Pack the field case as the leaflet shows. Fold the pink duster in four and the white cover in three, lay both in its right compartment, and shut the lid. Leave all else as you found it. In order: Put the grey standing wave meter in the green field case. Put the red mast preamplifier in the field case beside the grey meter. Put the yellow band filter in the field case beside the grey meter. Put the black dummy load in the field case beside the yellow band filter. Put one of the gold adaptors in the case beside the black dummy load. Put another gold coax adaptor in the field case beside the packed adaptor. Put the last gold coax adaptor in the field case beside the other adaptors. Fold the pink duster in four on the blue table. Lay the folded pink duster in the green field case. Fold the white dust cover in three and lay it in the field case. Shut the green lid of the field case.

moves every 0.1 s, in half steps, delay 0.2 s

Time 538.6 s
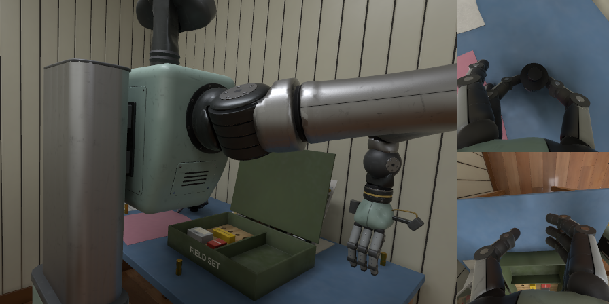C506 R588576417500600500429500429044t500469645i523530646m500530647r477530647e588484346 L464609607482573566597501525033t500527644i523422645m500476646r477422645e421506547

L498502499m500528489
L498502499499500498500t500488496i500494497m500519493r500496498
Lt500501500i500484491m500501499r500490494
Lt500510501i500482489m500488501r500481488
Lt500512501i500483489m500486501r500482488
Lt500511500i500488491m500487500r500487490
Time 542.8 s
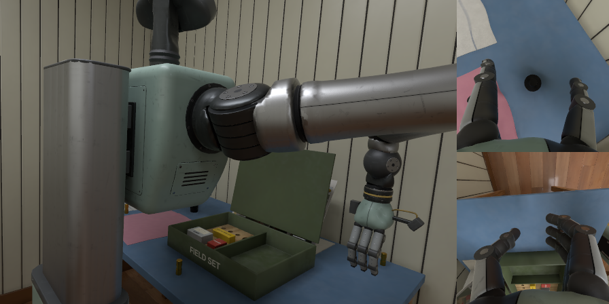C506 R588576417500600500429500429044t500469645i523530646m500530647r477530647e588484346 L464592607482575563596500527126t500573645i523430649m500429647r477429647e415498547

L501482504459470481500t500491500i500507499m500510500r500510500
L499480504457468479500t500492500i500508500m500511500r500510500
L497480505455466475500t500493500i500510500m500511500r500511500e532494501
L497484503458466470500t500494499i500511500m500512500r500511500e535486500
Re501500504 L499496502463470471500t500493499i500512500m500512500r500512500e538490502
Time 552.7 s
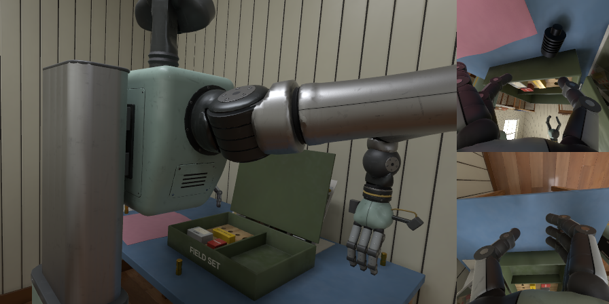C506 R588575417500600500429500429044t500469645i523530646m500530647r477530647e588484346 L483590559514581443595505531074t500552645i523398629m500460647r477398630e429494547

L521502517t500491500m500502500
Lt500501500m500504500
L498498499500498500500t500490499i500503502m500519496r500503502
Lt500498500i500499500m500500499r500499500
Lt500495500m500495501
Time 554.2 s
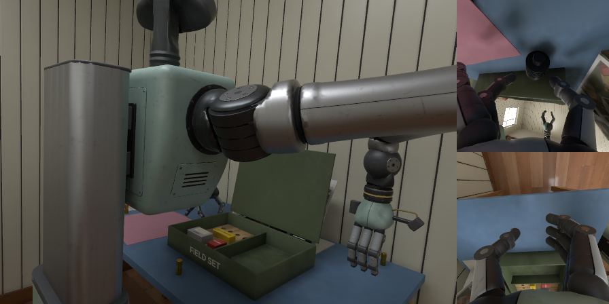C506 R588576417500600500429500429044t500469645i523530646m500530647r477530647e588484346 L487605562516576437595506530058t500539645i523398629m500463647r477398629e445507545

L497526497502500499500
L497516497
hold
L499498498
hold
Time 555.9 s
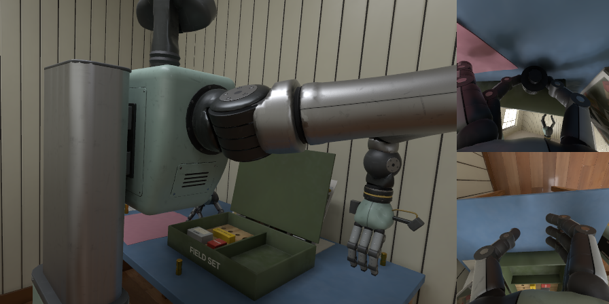C506 R588576417500600500429500429044t500469645i523530646m500530647r477530647e588484346 L487610562516577438595505530032t500527644i523404635m500477645r477405635e445509545

L497434497t500474490m500539481r500507504
L496434501i500504503m500538481r500507504
L498438507502502501500m500538482r500507504
L500458508520510503500t500475491i500501500r500507504
L500476508541516507500
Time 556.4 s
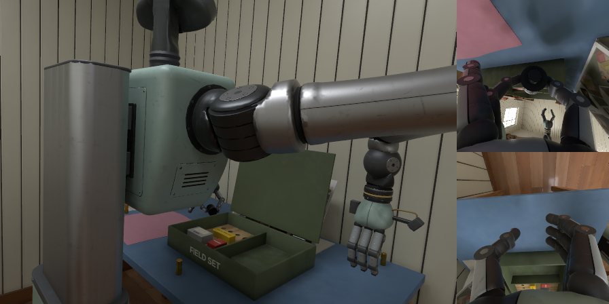C506 R588576417500600500429500429044t500469645i523530646m500530647r477530647e588484346 L487594563516577438595505531032t500527644i523412641m500476645r477415642e441497546

L499490511555520509500
L500494515559522508500
L503498518560522508500i500495497m500536483e471486500
L504500520563522509500e477494500
L500504523562522507500t500476491e483490499
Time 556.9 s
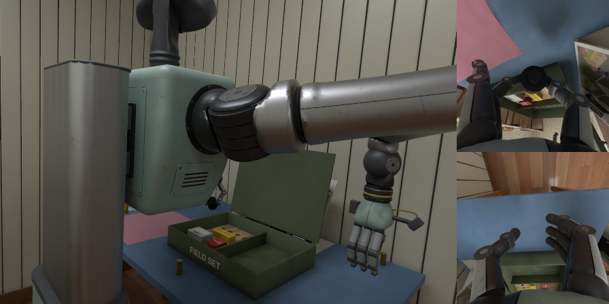C506 R588575416500600500429500429044t500469645i523530646m500530647r477530647e588484346 L487590567503597474599501515032t500527644i523417644m500476645r477421645e428487547

L498506521563522501500e479496500
L495506520563522496500e470518502
L495508520564522492500m500535484e466532504
L495512520562522491500e470538502
L495516520561522489500e465552502
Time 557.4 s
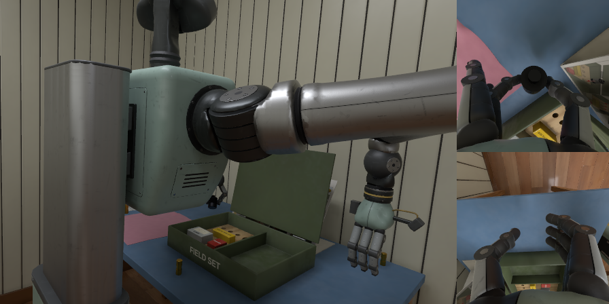C506 R588576417500600500429500429044t500469645i523530646m500530647r477530647e588484346 L488592574502595532600500494032t500527644i523412641m500476645r477421645e420489547

L496518516557522490500e467554501
L495524512550518492500e468556499
L495532510532510495500e482544497
L493542510516504498500e491534498
L498544507e499530498
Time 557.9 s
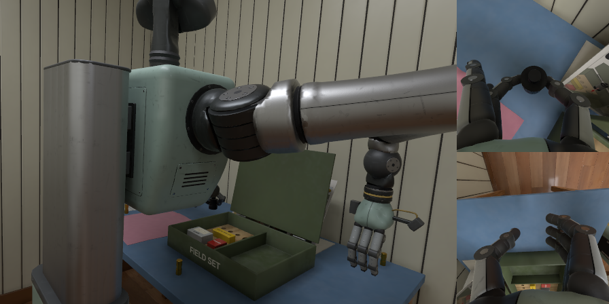C506 R588576417500600500429500429044t500469645i523530646m500530647r477530647e588484346 L488596580519567571597499475032t500527644i523412641m500476645r477421645e412502547

L497544503e506526498
L498526501
hold
hold
hold
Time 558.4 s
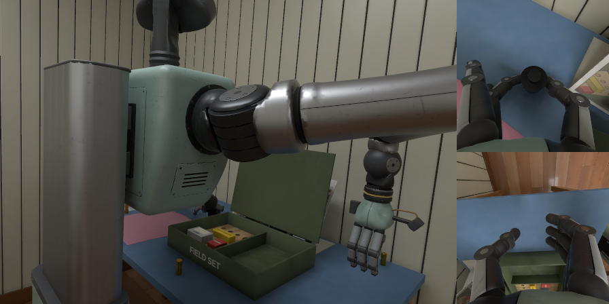C506 R588576417500600500429500429044t500469645i523530646m500530647r477530647e588484346 L488606581520564574597500474032t500527644i523412641m500476645r477421645e413507546

hold
L498502499496500499500
L498506499492500500500
L499506498494500500500
L499504498
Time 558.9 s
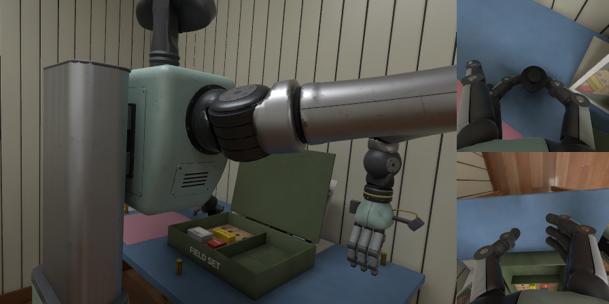C506 R588576417500600500429500429044t500469645i523530646m500530647r477530647e588484346 L488606581520566573597499474032t500527644i523412641m500476645r477421645e412507546

L499504498498502501500
L498504499
L498502499500500500500
hold
hold
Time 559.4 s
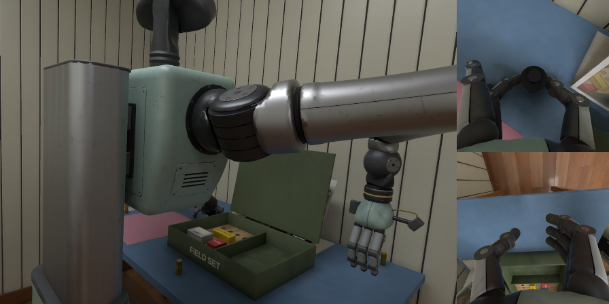C506 R588576417500600500429500429044t500469645i523530646m500530647r477530647e588484346 L488608581520568571596499473032t500527644i523412641m500476645r477421645e412507546

hold
Lt500488497m500519494
L500498500t500499500m500501500
Lt500501500m500499500
hold
Lt500501500
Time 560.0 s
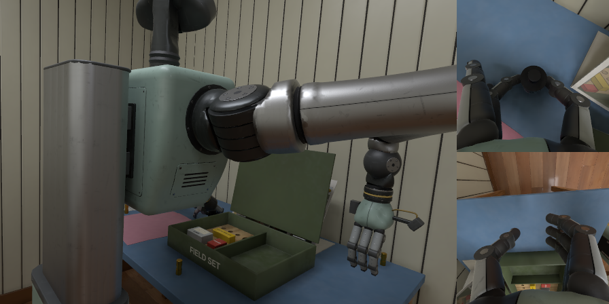C506 R588576417500600500429500429044t500469645i523530646m500530647r477530647e588484346 L488608581520568571596499474036t500528644i523412641m500474646r477421645e413507546

Lm500500499
Lt500505500m500496500r500498499
Lt500510500i500493495m500490500r500488493
Lt500510500i500494496m500490500r500483490
Lt500506500i500490492m500493500r500483489
Li500492494r500489492
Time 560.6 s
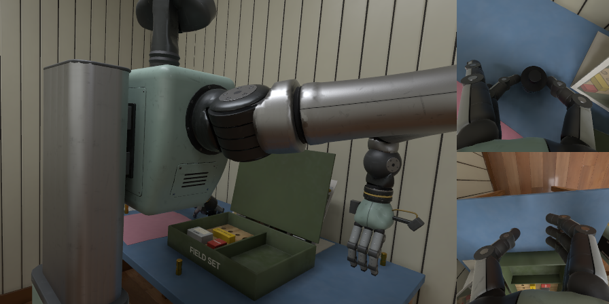C506 R588576417500600500429500429044t500469645i523530646m500530647r477530647e588484346 L488608581520568571596499474049t500534644i523409639m500468646r477415642e413507546

Lt500501501i500492493m500499501r500494495
L498490499r500496497
L498474499r500496496
L498460499
L498456499i500499499
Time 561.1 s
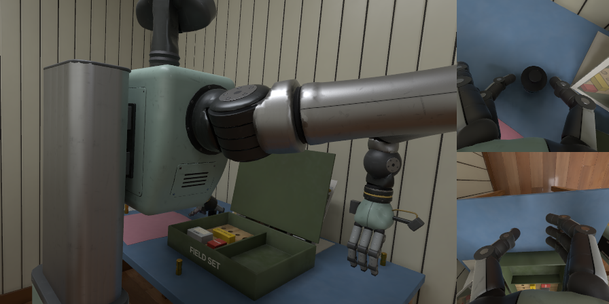C506 R588576417500600500429500429044t500469645i523530646m500530647r477530647e588484346 L488607581520568571596499474058t500539645i523399630m500463647r477400632e411506546

L499454498
L499454498r500499499
L498456501
L498462501
L499472498
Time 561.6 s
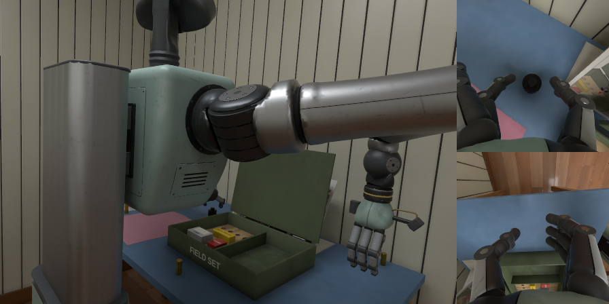C506 R588576417500600500429500429044t500469645i523530646m500530647r477530647e588484346 L488595581521568571596498473058t500539645i523398629m500463647r477398629e407503546

hold
hold
hold
L498498499
hold
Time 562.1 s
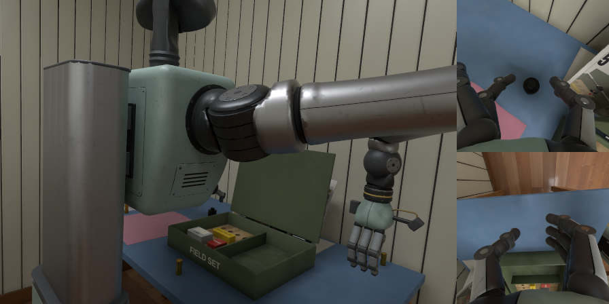C506 R588576417500600500429500429044t500469645i523530646m500530647r477530647e588484346 L488591581520568571596499474058t500539645i523398629m500463647r477398629e407502546

Lt500505501i500504503m500495501r500504503
Lt500517503i500513509m500484502r500513509
Lt500526502i500522514m500471501r500522514
Lt500530499i500523514m500471499r500523514
Lt500521498i500517509m500482498r500517509
Lm500489498
Lt500508498r500504502
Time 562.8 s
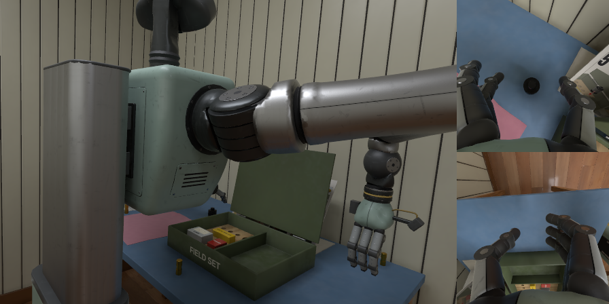C506 R588576417500600500429500429044t500469645i523530646m500530647r477530647e588484346 L488591581520568571596499474114t500565648i523420644m500433648r477420644e407502546

Lm500497499
L499498498498500501500t500501499i500503501m500501500r500503501
L500496500488496501500t500495499i500506500m500505500r500507500
L501492502476492505500t500491500i500509500m500508500r500509500
L501488504465490508500t500490500i500510500m500510500r500510500
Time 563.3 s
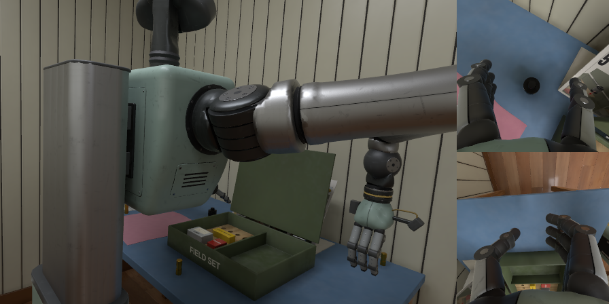C506 R588576417500600500429500429044t500469645i523530646m500530647r477530647e588484346 L488591581520569570597498474126t500574645i523427647m500427647r477427647e407501546

L501486504455488511500t500490500i500510500m500510500r500510500
L499486504449484510500i500511500m500511500r500511500
L499484504445484510500t500494500i500511500m500510500r500511500
L499486504442484508500t500494500i500511500m500510500r500511500
L499492502443484506500t500494499i500511500m500510500r500511500e561482503
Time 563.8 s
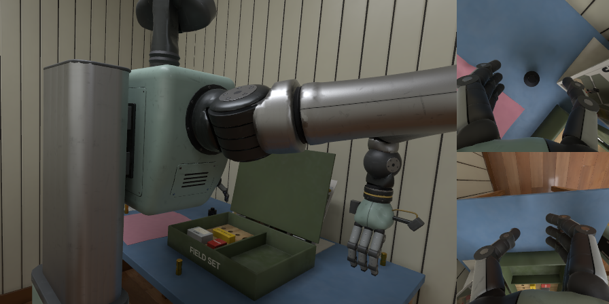C506 R588576417500600500429500429044t500469645i523530646m500530647r477530647e588484346 L488589582507591540599498486100t500561646i523444647m500443647r477444647e415497547

L501512502455488504500t500493499i500511500m500510500r500511500e561486501
L501528502470492502500t500492499i500511500m500511500r500511500e554504501
L500536500482494501500t500491500i500505500m500510500r500505500
L499534498494498500500t500490500i500505500m500504500r500504500
L495524497t500490500m500503500
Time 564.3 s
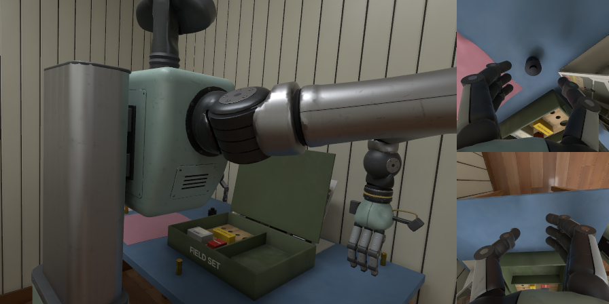C506 R588575417500600500429500429044t500469645i523530646m500530647r477530647e588484346 L488592582500600501600500499075t500552645i523460647m500458647r477460647e427496547

Lt500501500i500501500r500501500
Lt500493499i500506499m500507499r500506499
L499498498t500499500i500501500m500501500r500501500
Lt500495500
Lt500493500i500502500m500501500r500502500
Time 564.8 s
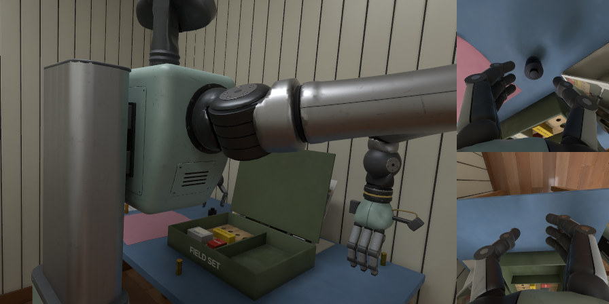C506 R588576417500600500429500429044t500469645i523530646m500530647r477530647e588484346 L487596582500600500600500499060t500543645i523465646m500465647r477464646e428497547

Lt500497500i500499500m500499500r500499500
hold
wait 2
L498512499
L497526497
L497534497
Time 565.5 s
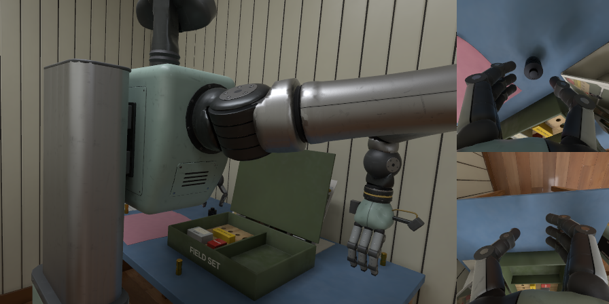C506 R588576417500600500429500429044t500469645i523530646m500530647r477530647e588484346 L488596582500600500600500499057t500539645i523464646m500464647r477463647e428498547

L498532499
L498530499
L498524499
L499514498
hold
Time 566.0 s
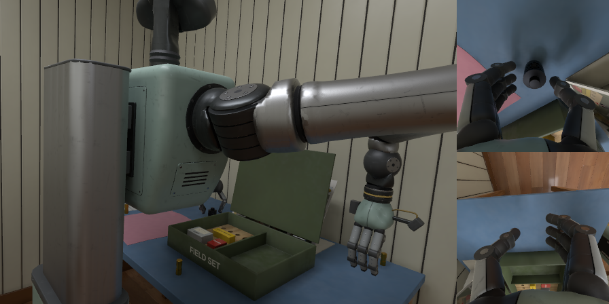C506 R588576417500600500429500429044t500469645i523530646m500530647r477530647e588484346 L487605582500600500600500499057t500539645i523464646m500463647r477463647e429502547

hold
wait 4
Lt500496500i500503500m500504500r500504500
Lt500493500i500507500m500507500r500507500
Lt500490500i500510500m500510500r500510500
Lt500488500i500512500m500511500r500511500
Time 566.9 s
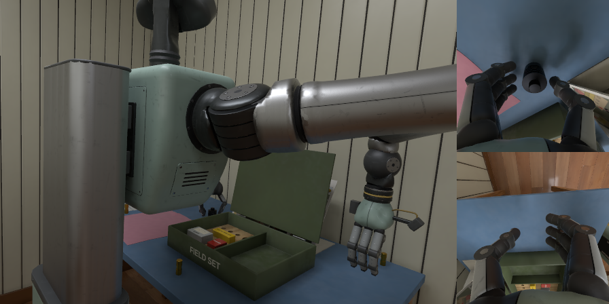C506 R588576417500600500429500429044t500469645i523530646m500530647r477530647e588484346 L487606582500600500600500499052t500536645i523466647m500466647r477466647e429502547

Lt500488500i500512500m500512500r500512500
Lt500500499i500512500m500512500r500512500
Lt500502500i500512500m500500499r500512500
Lt500492498i500501499m500505498r500502499
Lt500476493i500504497m500510496r500505497
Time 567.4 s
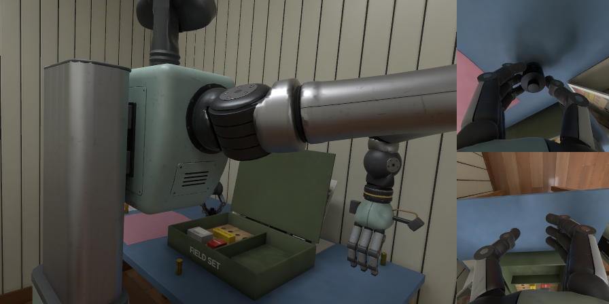C506 R588576417500600500429500429044t500469645i523530646m500530647r477530647e588484346 L487606582500600500600500499036t500530645i523483647m500476648r477483647e429502547

Lt500466486i500509495m500517495r500509495
Lt500467485i500513494m500521493r500511495
Lt500472488i500515494m500525492r500508497
Lt500480492i500512495m500524493r500503499
Lt500481493i500512496r500501500
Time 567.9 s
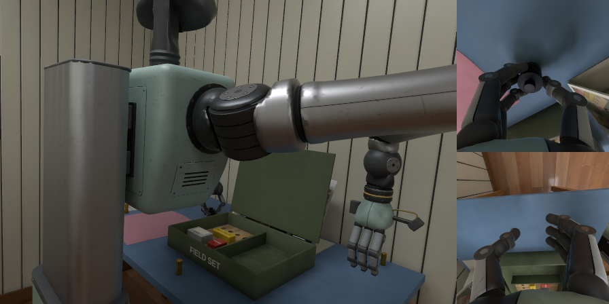C506 R588576417500600500429500429044t500469645i523530646m500530647r477530647e588484346 L487606582500600500600500499032t500522644i523483646m500472648r477489644e430502547

Lm500523493
L498488499i500511496r500502499
L498466499
L499446498
L499436496
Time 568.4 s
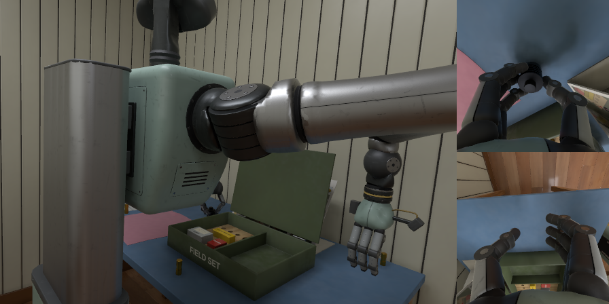C506 R588576417500600500429500429044t500469645i523530646m500530647r477530647e588484346 L487603582500600500600500499033t500523644i523483646m500472648r477488644e429501547

L497438497t500477490i500513495m500525492r500504498e498466499
L498444499t500474489i500514495m500526492r500506498e501462498
L499460498t500471486i500516494m500528490r500507497e508470498
hold
L499494498t500471487r500505498
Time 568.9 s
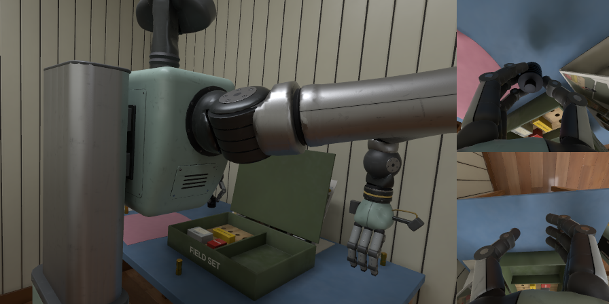C506 R588575417500600500429500429044t500469645i523530646m500530647r477530647e588484346 L487589582500600500600500499033t500523644i523484645m500472648r477490644e426492547

L498500499
hold
hold
L500474492
L500452479e497470497
L501442452500498500500e488460495
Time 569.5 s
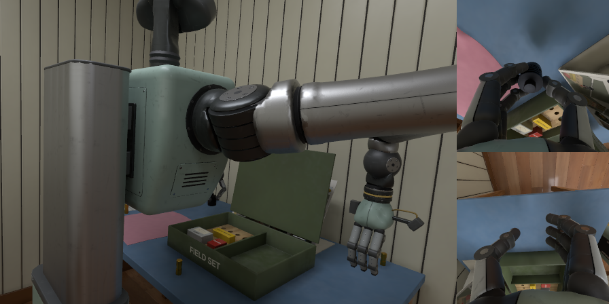C506 R588576417500600500429500429044t500469645i523530646m500530647r477530647e588484346 L487588582500600500600500499032t500522644i523484646m500472648r477490644e426491547

L503440422501498502500e481454493
L504440403501496502500e483452490
L507442394501496502500e492446488
L521456392499496502500e514456490
L539474395499496502500e542476494
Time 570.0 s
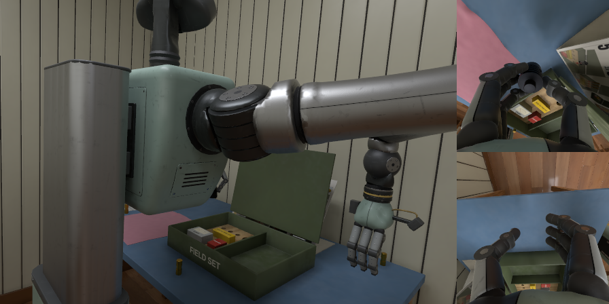C506 R588576417500600500429500429044t500469645i523530646m500530647r477530647e588484346 L488573564500600501600500501032t500522644i523484646m500472648r477490644e420478545

L560502406499496504500e570492497
L576524416e594500494
L584536422499498502500
L585536426501496502500
L581536427500496500500
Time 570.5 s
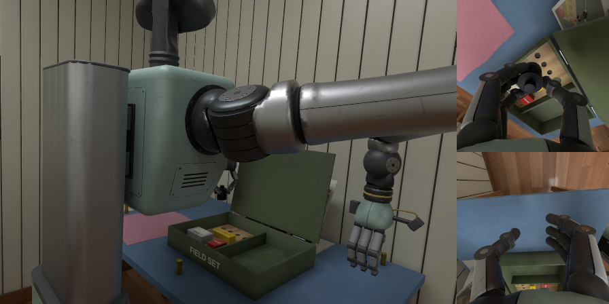C506 R588576417500600500429500429044t500469645i523530646m500530647r477530647e588484346 L503572539497600501600503504032t500522644i523484646m500472648r477490644e439476543

L578538430500496500500
L563540443
L548544457
L526552476
L508556491500500500500
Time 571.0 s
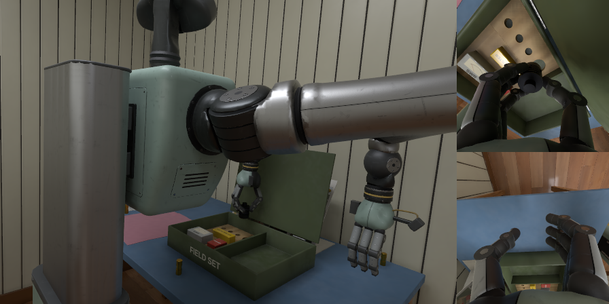C506 R588576416500600500429500429044t500469645i523530646m500530647r477530647e588484346 L524584521495600502600505507032t500522644i523484645m500472648r477490644e463483537

L498548501
L496534499t500472487i500515494m500529489
L498516499
L498504499
hold
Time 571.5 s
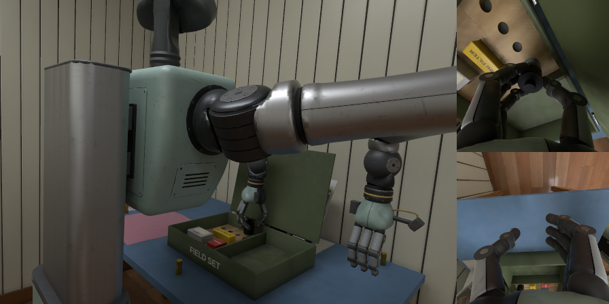C506 R588576417500600500429500429044t500469645i523530646m500530647r477530647e588484346 L526596519495600501600505507032t500522644i523484645m500472648r477490644e467490536

hold
hold
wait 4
L496498501
hold
L496498501
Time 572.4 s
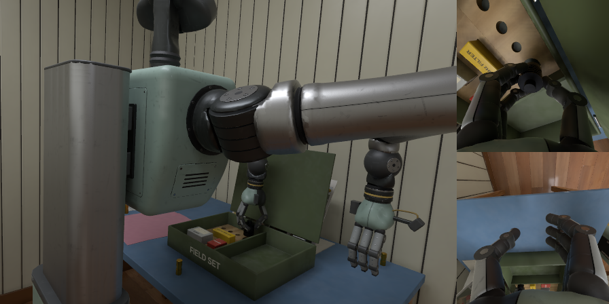C506 R588576416500600500429500429044t500469645i523530646m500530647r477530647e588484346 L527597519495600501600505507032t500522644i523484645m500472648r477490644e467490536

hold
hold
L496504501
L496510501500498500500e507500496
L496512499e509504495
L496508499
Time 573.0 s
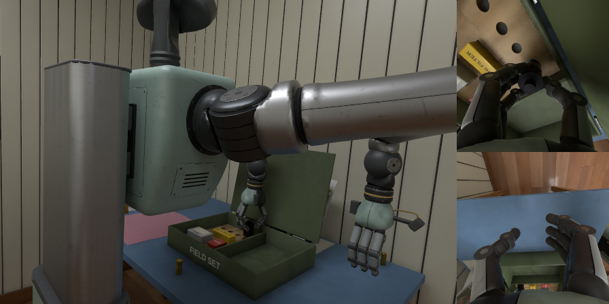C506 R588576416500600500429500429044t500469645i523530646m500530647r477530647e588484346 L526598520495600501600505508032t500522644i523484645m500472648r477490644e467490536

L496504499
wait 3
L498498501
hold
hold
L498500499501502502500
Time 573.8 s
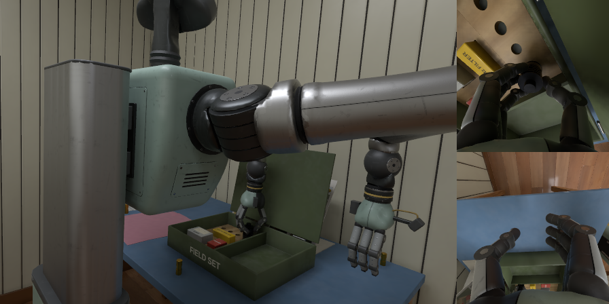C506 R588576416500600500429500429044t500469645i523530646m500530647r477530647e588484346 L526600520495600501600505508032t500522644i523484645m500472648r477490644e467491536

L500502500
L500506500
L498508499t500473488m500530488r500504499
L496510499
L498510501
L498512501
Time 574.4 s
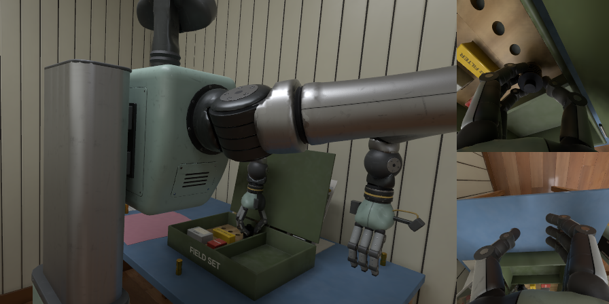C506 R588576416500600500429500429044t500469645i523530646m500530647r477530647e588484346 L526601520494600502600506507032t500523644i523484645m500472647r477490644e468492535

L498512501
hold
hold
hold
hold
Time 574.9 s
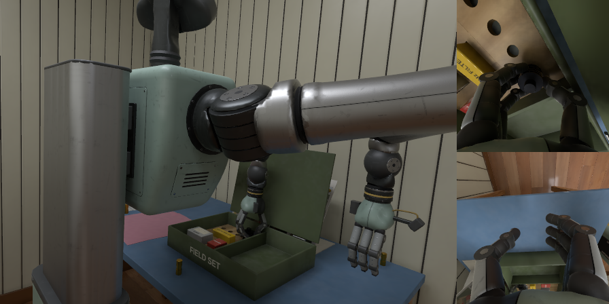C506 R588576416500600500429500429044t500469645i523530646m500530647r477530647e588484346 L526604520494600502600506507032t500523644i523484645m500472647r477490644e469494535

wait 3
L496500499t500486495i500508497m500516495r500502499
Lt500499500i500501500m500501500r500501500
Lt500501500i500499500m500499500r500499500
hold
Lt500500499i500500499m500499500r500498500
Li500500499
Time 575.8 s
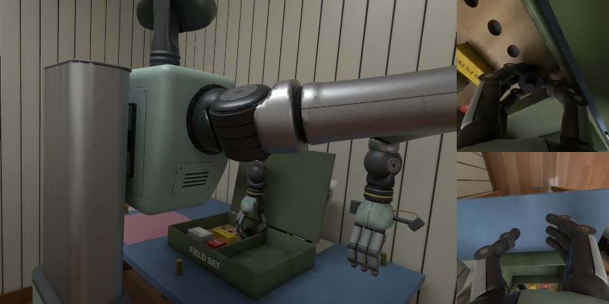C506 R588576416500600500429500429044t500469645i523530646m500530647r477530647e588484346 L526604520494600502600506507037t500525644i523481646m500470648r477488644e469494535

Lt500504500i500495500m500496500r500494501
L498498501t500510500i500487500m500493499r500483501
Lt500513501i500483500r500476502
Lt500509501i500489501m500497500r500484502
Lt500507501i500496501m500501500r500493501
hold
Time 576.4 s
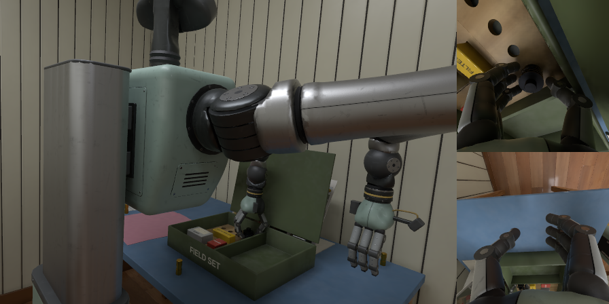C506 R588576416500600500429500429044t500469645i523530646m500530647r477530647e588484346 L526604519494600502600506507052t500534645i523466646m500464647r477468646e469494535

L501490502t500505500m500503499
L501472502i500501500
L498456501m500502500
L498446499t500499500
L492438494t500497500
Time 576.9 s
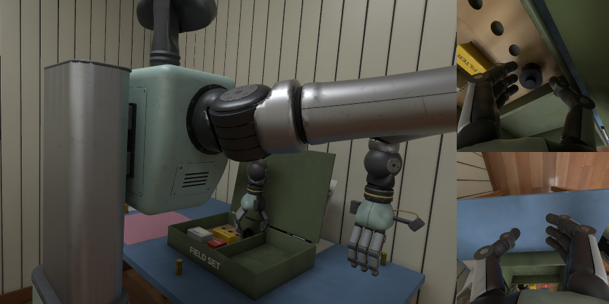C506 R589576416500600500429500429044t500469645i523530646m500530647r477530647e588484346 L526599520494600502600505507054t500539645i523466647m500467646r477467646e468491536

L484428488t500496500
L466438470
L442464444e473472508
L428490431e480468502
L428496431e484474501
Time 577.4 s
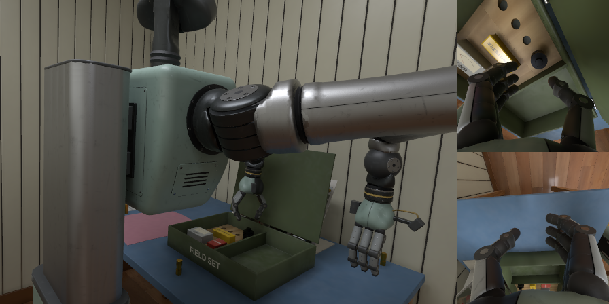C506 R588576416500600500429500429044t500469645i523530646m500530647r477530647e588484346 L519585513495600502600505507050t500535645i523467647m500467647r477467646e461482537

L437498441e487492504
L451500454e491500505
L471500473
L487500489
hold
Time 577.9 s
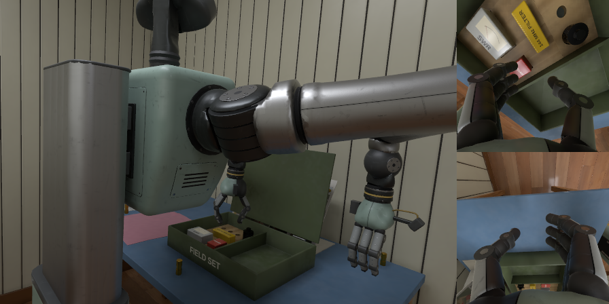C506 R588576416500600500429500429044t500469645i523530646m500530647r477530647e588484346 L505584499495600502600505507050t500535645i523467647m500467647r477467646e458478538

hold
hold
B504500500
B514501500
B526502499
B536503498
